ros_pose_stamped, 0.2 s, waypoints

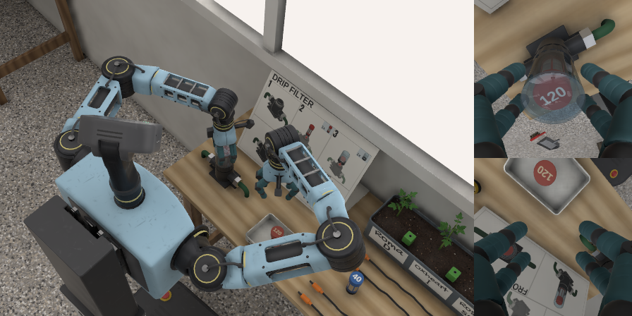R 403 -155 210, 0 0 -100, -60 80 0, 50, tips 18 -33 131, 19 33 131, -19 33 131, -19 -33 131. L 445 79 131, 0 0 -100, -57 -82 0, 53, tips 19 35 131, 19 -35 131, -19 -34 131, -19 35 131. Base. Camera -250 -578 1444, 44 38 -82, 66 -75 0
right_pose: {position: {x: 0.4027, y: -0.1548, z: 0.2096}, orientation: {x: 0.317, y: -0.949, z: 0.001, w: 0.001}}
right_gripper: {position: 0.0497}
right_thumb: {thumb_x: 0.0183, thumb_y: -0.0327, thumb_z: 0.1310}
right_index: {index_x: 0.0186, index_y: 0.0332, index_z: 0.1310}
right_middle: {middle_x: -0.0186, middle_y: 0.0332, middle_z: 0.1311}
right_ring: {ring_x: -0.0186, ring_y: -0.0331, ring_z: 0.1311}
left_pose: {position: {x: 0.4445, y: 0.0788, z: 0.1312}, orientation: {x: -0.954, y: 0.301, z: 0.000, w: 0.001}}
left_gripper: {position: 0.0530}
left_thumb: {thumb_x: 0.0190, thumb_y: 0.0346, thumb_z: 0.1306}
left_index: {index_x: 0.0186, index_y: -0.0346, index_z: 0.1311}
left_middle: {middle_x: -0.0186, middle_y: -0.0344, middle_z: 0.1310}
left_ring: {ring_x: -0.0186, ring_y: 0.0345, ring_z: 0.1309}
base: {forward: 0.0000, left: 0.0000, turn_left: 0.000}

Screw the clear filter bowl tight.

right_gripper: {position: 0.0496}
right_thumb: {thumb_x: 0.0183, thumb_y: -0.0326, thumb_z: 0.1310}
right_index: {index_x: 0.0186, index_y: 0.0331, index_z: 0.1311}
right_middle: {middle_x: -0.0186, middle_y: 0.0331, middle_z: 0.1312}
right_ring: {ring_x: -0.0186, ring_y: -0.0332, ring_z: 0.1316}
left_pose: {position: {x: 0.4441, y: 0.0786, z: 0.1307}, orientation: {x: -0.999, y: 0.035, z: 0.001, w: 0.001}}
left_gripper: {position: 0.0535}
left_thumb: {thumb_x: 0.0190, thumb_y: 0.0348, thumb_z: 0.1306}
left_index: {index_x: 0.0186, index_y: -0.0345, index_z: 0.1312}
left_middle: {middle_x: -0.0186, middle_y: -0.0349, middle_z: 0.1310}
left_ring: {ring_x: -0.0186, ring_y: 0.0357, ring_z: 0.1309}
base: {forward: 0.0000, left: 0.0001, turn_left: 0.000}
